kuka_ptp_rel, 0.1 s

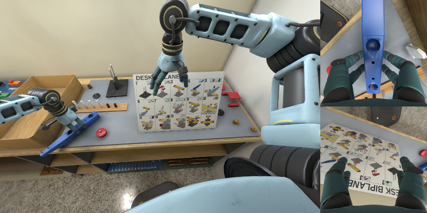R joints 117 49 -98 106 -69 97 148, 438 -183 283, 0 0 -100, 0 100 0, 112, tips 19 -66 131, 19 66 131, -19 66 131, -19 -66 131. L joints 101 40 -125 78 -75 65 66, 550 268 52, 0 -1 -100, 82 57 0, 33, tips 19 24 130, 19 -25 131, -19 -25 131, -19 24 130. Torso joints 729. Base. Head -21 50. Camera 126 -27 574, 59 -23 -77, -35 -94 0

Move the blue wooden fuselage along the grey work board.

L: PTP_REL {A1 -0.31, A2 -0.14, A3 -0.01, A4 -0.22, A5 -0.06, A6 -0.23, A7 -0.03}
L: GRIP(17.9)
